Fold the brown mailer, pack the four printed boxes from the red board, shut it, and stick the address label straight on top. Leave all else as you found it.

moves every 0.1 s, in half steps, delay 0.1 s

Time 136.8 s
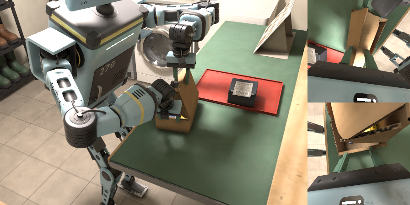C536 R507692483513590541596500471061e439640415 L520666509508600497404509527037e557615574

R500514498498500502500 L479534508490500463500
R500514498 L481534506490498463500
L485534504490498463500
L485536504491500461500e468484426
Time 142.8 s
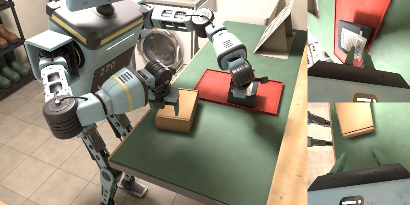C536 R503668466510594533595500470076e431625410 L589685517524577559472564428009e549618552

hold
hold
L502508504
hold
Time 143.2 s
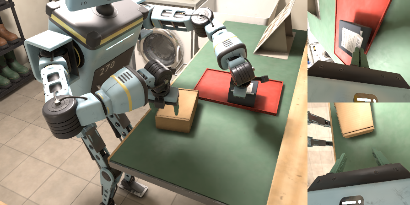C536 R503668466510594533595500470076e431625410 L589684517524576560472564429002e549618552

hold
hold
L503496506
L505482511
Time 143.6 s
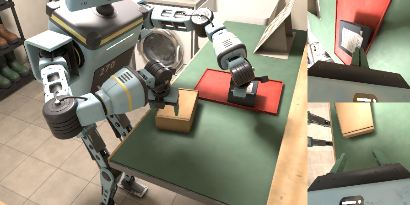C536 R503668466510594533595500470076e431625410 L589683517524576560472565429002e549617552

L506470515
L506460515
L508450519
L508450521
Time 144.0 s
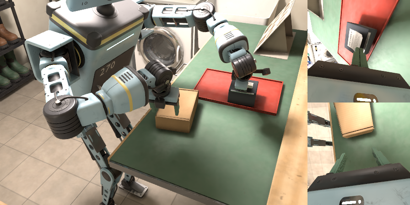C536 R503668466511594533595500470076e431625410 L591673522524577559472564428000e551612557

L508446519
L506440515e500462516
L503432506502500500500e493460505
L500428500e490462499
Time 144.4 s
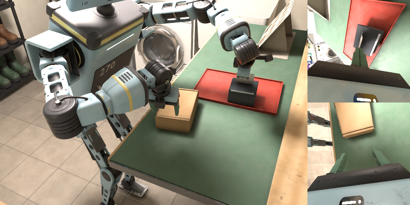C536 R503668466510594533595500470076e431625410 L592659524524577560472564429000e551604561

L498452498
hold
hold
hold
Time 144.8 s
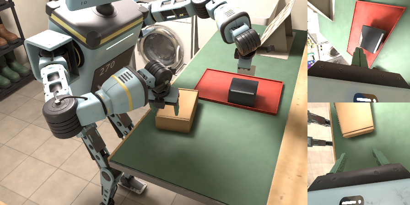C536 R503668466510594533595500470076e431625410 L592655524523577560472564429000e550601561

hold
hold
B496502499
B484506498
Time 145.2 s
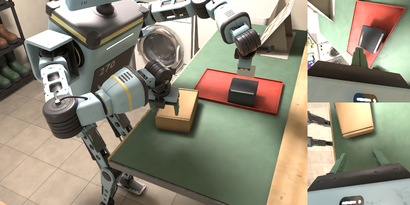C536 R503668466510594533595500470076e431625410 L592655524524576560472564429000e550601562

B470511496
B461514495
B461514495
B471511496
